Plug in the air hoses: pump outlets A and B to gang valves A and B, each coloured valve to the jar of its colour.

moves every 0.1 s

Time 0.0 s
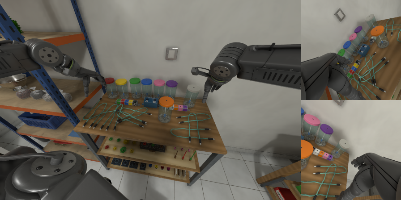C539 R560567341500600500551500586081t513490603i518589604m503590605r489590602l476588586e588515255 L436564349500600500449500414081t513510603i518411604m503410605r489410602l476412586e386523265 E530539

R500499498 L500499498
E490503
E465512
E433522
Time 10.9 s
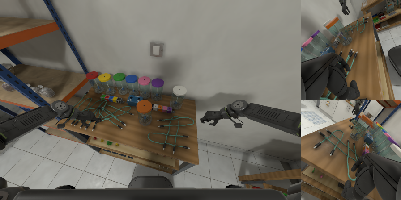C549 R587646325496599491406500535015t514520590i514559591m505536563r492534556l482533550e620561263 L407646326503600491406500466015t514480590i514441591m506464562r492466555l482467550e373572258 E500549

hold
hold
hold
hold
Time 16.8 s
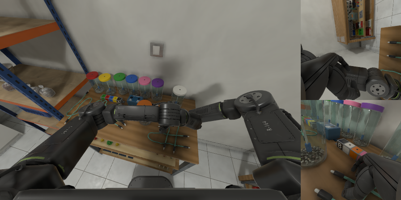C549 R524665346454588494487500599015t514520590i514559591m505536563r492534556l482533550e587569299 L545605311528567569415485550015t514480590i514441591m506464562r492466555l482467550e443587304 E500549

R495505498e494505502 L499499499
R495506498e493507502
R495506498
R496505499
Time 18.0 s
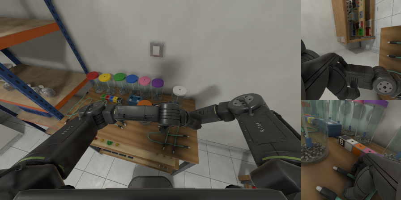C549 R522669346454589495488500599015t514520590i514559591m505536563r492534556l482533550e585573300 L545605311528567569415485550015t514480590i514441591m506464562r492466555l482467550e442587304 E500549

hold
hold
hold
R499499499500501500500
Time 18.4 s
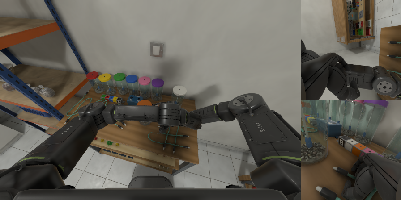C549 R522669346454589495488500599015t514520590i514559591m505536563r492534556l482533550e585573300 L545605311528567569415485550015t514480590i514441591m506464562r492466555l482467550e442587304 E500549

R499500498500503500500t501505500i501495500
R499501498500505500500
Ri501495500
R500500498i500495500
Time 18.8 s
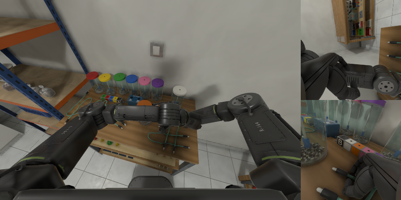C549 R522669346454589497492500600008t515524590i515554591m505536563r492534556l482533550e584573300 L545605311528567569415485550015t514480590i514441591m506464562r492466555l482467550e442587304 E500549

Ri500495500
Rt500502500i501495500
Rt500503500i501495500
R499500499t499503500i500495500
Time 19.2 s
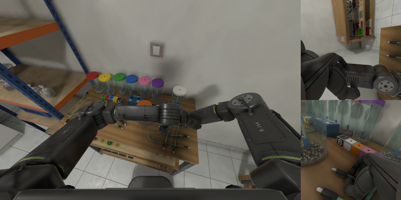C549 R523669346454589497492500600003t515527590i516548592m505536562r492534556l482533550e584572300 L545605311529567569415485550015t514480590i514441591m506464562r492466555l482467550e442587304 E500549

Rt499503500i500495500
Rt499503500i500495500
Rt500504500i501495499
Rt500505500i501495499
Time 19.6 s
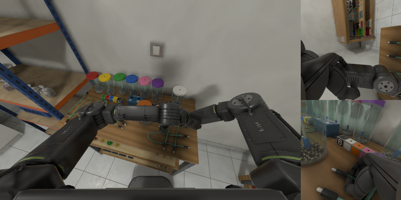C549 R523669346454589497492500600000t515528591i516544592m505536562r492534556l482533550e584572301 L545605311529567569415485550015t514480590i514441591m506464562r492466555l482467550e442587304 E500549

Ri501495498
Rt500506497i501494496l500500499
Rt502518489i504484487m500500498r500500498l500500498
Rt504527480i506477477m500500497
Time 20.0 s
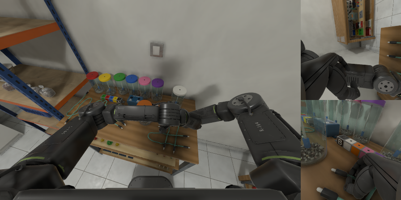C549 R523669346454589497492500600000t515529590i516543592m505536561r492534555l482533549e584572301 L545605311528567569415485550015t514480590i514441591m506464562r492466555l482467550e442587304 E500549

Rt505529477i507475474r500500498l501500498
Rm500500497r500500498l501500498
Rr500500498
Rm500500497r500500498l500500498
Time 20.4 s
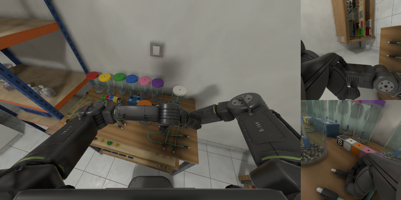C549 R523669346454589497492500600000t515530590i516544592m505537558r492534552l483533547e584572300 L545605311528567569415485550015t514480590i514441591m506464562r492466555l482467550e442587304 E500549

Rr500500498l500500498
R499497499m500500497r500500498 L497500499
R499484499r500500498l500500498 L490501501500497500500
R499467499499498501500t505526479i507475476m500500498r500500498 L480504504500493500500
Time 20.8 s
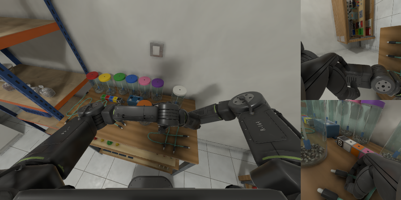C549 R522667346454589497492500600000t515531590i516544592m505537555r492534550l482533545e584571300 L543605311527567569414485548015t514480590i514441591m506464562r492466555l482467550e441587304 E500549

R500449500499496503500t504523483i506477480m500500498r500500498l500501498 L471512506500488500500
R499438499499494504500t503519488i505480485m500500498r500501498 L466520506500484500500
R499432499499493505500i504481486m500501498r500501498 L463528507500481501500
R499430499498491506500t503522485i505479482l500501499e516447491 L462531509500480501500
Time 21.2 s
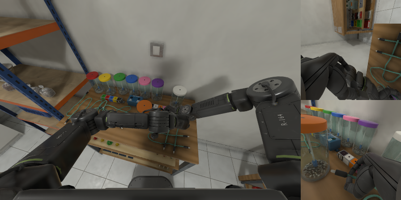C549 R523646346450586493486500599000t515530591i516544592m505537552r492535548l482534543e590556300 L532613314514567573406485532015t514480590i514441591m506464562r492466555l482467550e434592300 E500549

R500429500498489508500t504524482i506477479r499501499e517452487 L465530510500481500500
R500430500497487508500t504526479i506475476 L471527509501483500500
R499430499497485509500t505528476i507474473r500501500 L481523507501487500500
R499430498497484510500e534498472 L489520504501490500500
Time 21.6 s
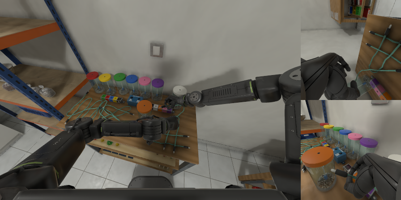C549 R522623346444581482471501596000t515531590i516544592m505538552r492536547l482535542e597541294 L522622318500567574402485513015t514480590i514441591m506464562r492466555l482467550e428599294 E500549

R499430497497483511500t505528477e536517471 L495514502500494500500
R502431497497482511500 L498507500
R503432496498481511500
R501433495498480512500e512521489
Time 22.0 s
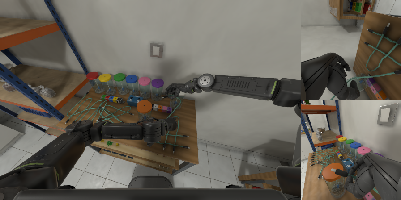C549 R522600344439572467452499587000t515531590i516545592m505538552r492536547l482535542e607546286 L521625318497567574402485510015t514480590i514441591m506464562r492466555l482467550e427601292 E500549

R497434492497479512500e504520497
R495436490497478512500e497518505
R494436487497477511500e492515511
R493437484496477509500e487512515
